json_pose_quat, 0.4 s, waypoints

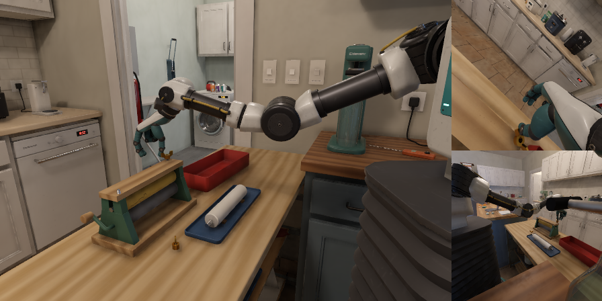R 681 -421 973, 0 0 -100, 97 -24 0, 44, tips 10 18 124, 23 76 125, 7 77 125, -10 40 66, -21 39 60. Base. Camera 425 432 1243, 2 -96 -29, -100 -2 0
{"arm": {"position": [0.681, -0.421, 0.973], "rotation": [0.001, 0.786, 0.618, -0.001], "gripper": 0.044, "thumb": [0.010, 0.018, 0.124], "index": [0.023, 0.076, 0.125], "middle": [0.007, 0.077, 0.125], "ring": [-0.010, 0.040, 0.066], "little": [-0.021, 0.039, 0.060]}, "base": [0.000, 0.000, 0.000]}

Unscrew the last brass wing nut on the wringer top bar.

{"arm": {"position": [0.643, -0.420, 0.972], "rotation": [0.000, 0.787, 0.617, 0.000], "gripper": 0.043, "thumb": [0.015, 0.018, 0.124], "ring": [-0.010, 0.040, 0.065], "little": [-0.021, 0.039, 0.059]}, "base": [0.000, 0.000, 0.001]}
